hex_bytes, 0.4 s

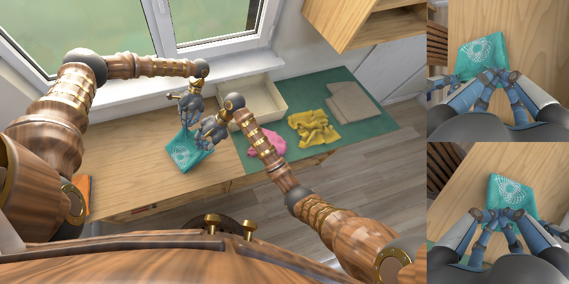R -55 807 412, -47 86 -18, -19 10 98, 1, tips 0 -10 178, 10 2 179, -1 10 178, -13 3 176. L -139 807 530, -29 86 -42, -89 -9 44, 0, tips 0 7 181, 9 -3 183, -3 -6 177, -15 0 176. Base. Camera 1766, 0 88 47, 100 0 0

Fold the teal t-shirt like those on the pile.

61E8D38C78658A59EDFFF8008008008008008008008008008008008006137378C479689E615FFC800800800800800800800800800800800800800800800
